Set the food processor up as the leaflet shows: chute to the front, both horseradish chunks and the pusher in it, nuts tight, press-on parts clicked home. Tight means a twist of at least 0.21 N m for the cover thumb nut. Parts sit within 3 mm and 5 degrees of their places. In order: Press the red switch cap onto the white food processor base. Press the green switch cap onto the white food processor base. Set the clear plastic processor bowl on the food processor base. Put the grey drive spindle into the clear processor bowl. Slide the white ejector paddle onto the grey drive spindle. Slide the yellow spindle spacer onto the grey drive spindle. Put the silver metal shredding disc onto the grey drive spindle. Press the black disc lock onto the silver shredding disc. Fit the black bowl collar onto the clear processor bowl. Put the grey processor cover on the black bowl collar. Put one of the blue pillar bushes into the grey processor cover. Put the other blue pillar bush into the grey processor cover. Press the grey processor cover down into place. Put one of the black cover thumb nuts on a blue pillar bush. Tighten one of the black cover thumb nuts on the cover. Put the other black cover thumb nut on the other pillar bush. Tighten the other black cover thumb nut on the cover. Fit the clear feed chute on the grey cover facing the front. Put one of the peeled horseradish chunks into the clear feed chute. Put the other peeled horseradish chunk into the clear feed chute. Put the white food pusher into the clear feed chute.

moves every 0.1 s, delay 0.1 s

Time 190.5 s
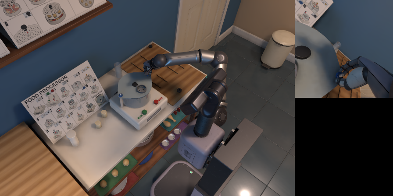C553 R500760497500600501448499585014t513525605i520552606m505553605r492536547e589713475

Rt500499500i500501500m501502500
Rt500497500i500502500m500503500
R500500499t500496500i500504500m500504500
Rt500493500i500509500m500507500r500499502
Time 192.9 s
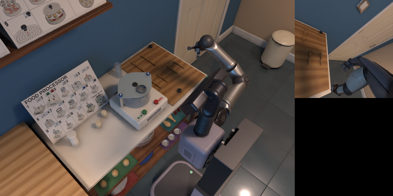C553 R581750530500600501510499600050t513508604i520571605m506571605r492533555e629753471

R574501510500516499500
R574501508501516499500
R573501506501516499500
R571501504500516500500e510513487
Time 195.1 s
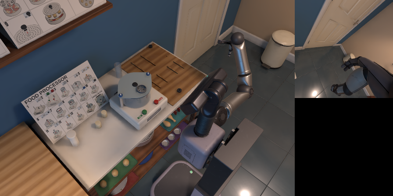C553 R627752535500600500543500590050t513508604i520571605m506571605r492533555e635761464

B498496507
B495492514
B493487523
B491483531
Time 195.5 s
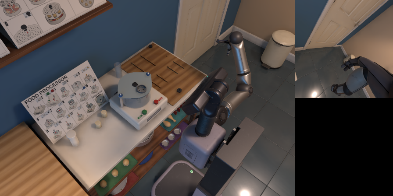C553 R623752539500600500538499592050t513508604i520571605m506571605r492533555e635761468

B489478539
B487474547
B485470554
B483467559
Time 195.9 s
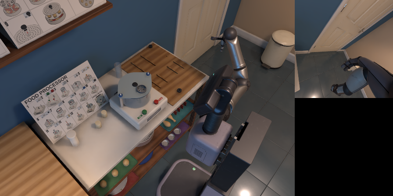C553 R613752549500600500527500596050t513508604i520571605m506571605r492533555e633761480

B482463565
B481460570
B480458574
B479457577
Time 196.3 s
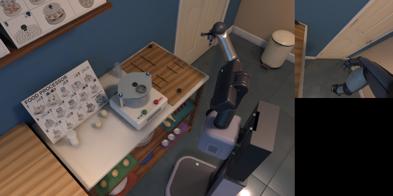C553 R594752562500600500506500600050t513508604i520571605m506571605r492533555e628761499

B479455580
B479454582
B478453583
B478453583
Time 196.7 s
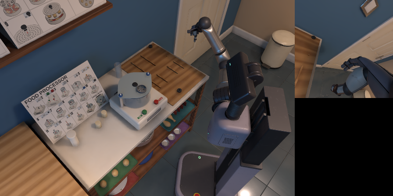C553 R568752572500600500481500598050t513508604i520571605m506571605r492533555e616761519

B479454582
B479455580
B479456577
B480458574
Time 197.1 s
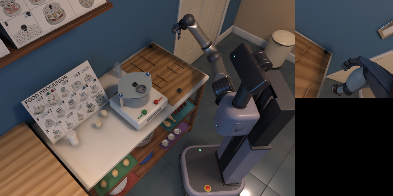C553 R540752574500600501458500591050t513508604i520571605m506571605r492533555e600761535

B481461569
B483464564
B484467559
B485471553
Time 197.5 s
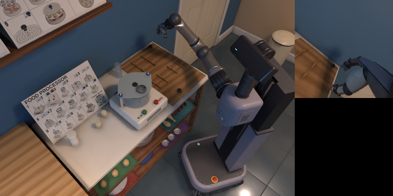C553 R518752572500600500441500581050t513508604i520571605m506571605r492533555e585761545

B487475546
B489479539
B491483531
B493487523
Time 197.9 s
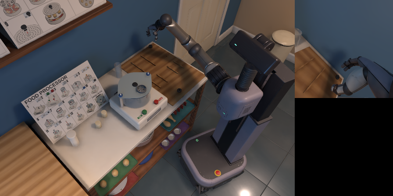C553 R504752568500600500431500573050t513508604i520571605m506571605r492533555e574761549

B496492514
B498497506
hold
hold
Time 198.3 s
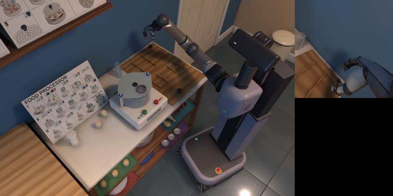C553 R502752567500600500430499571050t513508604i520571605m506571605r492533555e572761550

hold
hold
R507509503500505500500
R514519508500511500500e517511504
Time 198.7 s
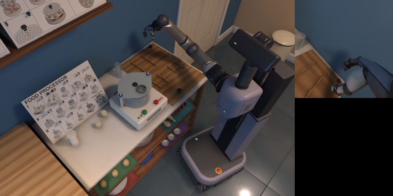C553 R503752567500600500431500572050t513508604i520571605m506571605r492533555e572762550

R519531516500518500500e526513506
R519538524500522500500e532508508
R517541531500525500500e532501508
R514542536500526500500
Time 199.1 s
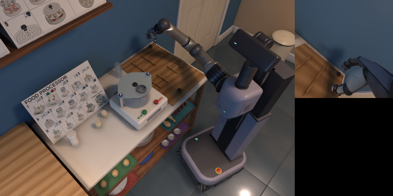C553 R508764574500600500448500585050t513508604i520571605m506571605r492533555e581765552

R510541540500526500500
R505541542500526500500
R501540543500526500500
R498539544501526500500
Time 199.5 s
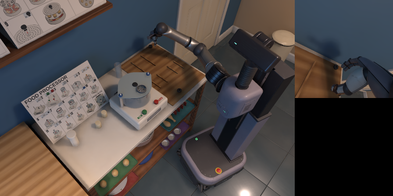C553 R510777587500600499474501596050t513508604i520571605m506571605r492533555e584765553

R496537544501526500500
R494537544501526500500
R492537543501526500500
R491535540501525500500
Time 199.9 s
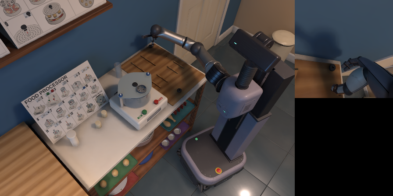C553 R508789601500600499502501600050t513508604i520571605m506571605r492533555e578761552

R493530532501521500500
R495523523501516501500
R497513513501510501500
hold
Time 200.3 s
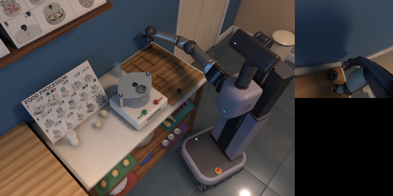C553 R505799610500600499522501598050t513508604i520571605m506571605r492533555e567756549

hold
R500499499501501500500
R501499499
hold
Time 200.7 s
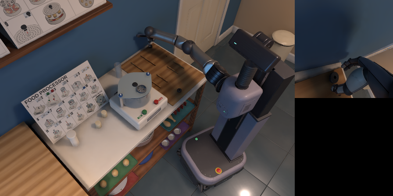C553 R505799611500600500523500597050t513508604i520571605m506571605r492533555e566755548

hold
R501507499t500505500i500495500m500495500
R501515499
R501520499t500505500i500495500m500495500
R501519499t500504500i500495500m500495500
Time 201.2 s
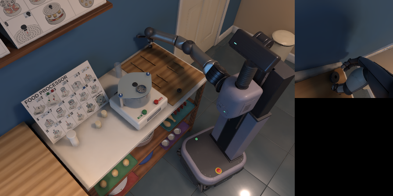C553 R505802611500600500523500597042t513512604i520566605m506567605r492533555e566756548

R501512499t500504500i500495500m500495500
R501506499t500504500i500495500m500495500
Rt500504500i500496500m500495500
Rt500504500i500496500m500495500
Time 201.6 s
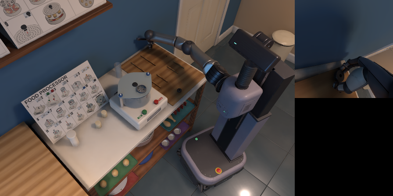C553 R505806611500600500523500597032t513516604i520561605m505561605r492533555e565756548

Rt500504500i500496500m500495500
Rt500504500i500496500m500495500
Rt500499500i500498500m500499500
Rt500507498i499497499m500497498
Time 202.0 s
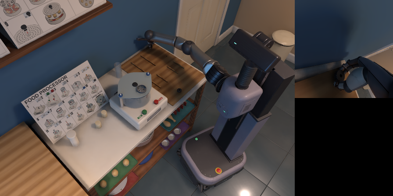C553 R505806611500600500523500597026t513518605i520557605m506556606r492533555e565756548

Rt501515496i499494498m499494497r500500498
R500498498t502521494i499492498m499491497
Ri499491498r500500497
R500496498m500491497
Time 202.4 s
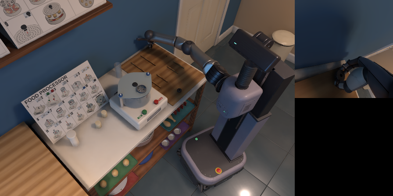C553 R505806611500600500523500597022t513521604i520557605m505555605r492533553e565756548

R501491497500496500500t501518495i499490497r500500498
R501485495499491500500r500500498
R503483491500485500500
R503484487500480500500r500500498
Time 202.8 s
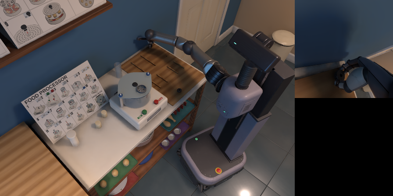C553 R505802609500600499513501599022t513521604i520556605m505555605r492534551e569757549

R504486483500476501500
R505488481500475501500r500501498
R505490479500474501500
R505491478501474500500
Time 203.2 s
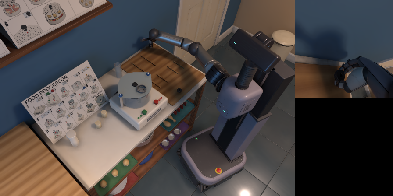C553 R507799604500600499489501599022t512521604i520556605m505555605r492534549e580763553

R505493478500473500500r500501499
R505494478500474500500
R505495478500474500500e524514500
R504495477500474500500r499501499
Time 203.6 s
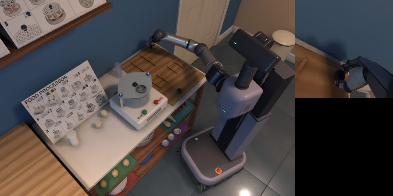C553 R508797597500600500458500591022t512521604i520556605m505555605r492535548e589767554

R504496477500473500500
R504496477500473500500
R505496477500473500500
R505496477500474500500
